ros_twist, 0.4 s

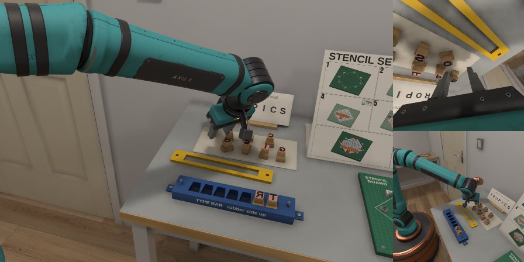R 653 261 64, -10 47 -87, -98 -21 0, 41. Camera 369 -419 542, 26 80 -54, 96 -29 2

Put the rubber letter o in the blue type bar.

twist: {linear: {x: 0.045, y: -0.041, z: -0.008}, angular: {x: 0.00, y: 0.00, z: 0.02}}
gripper: {position: 0.041}
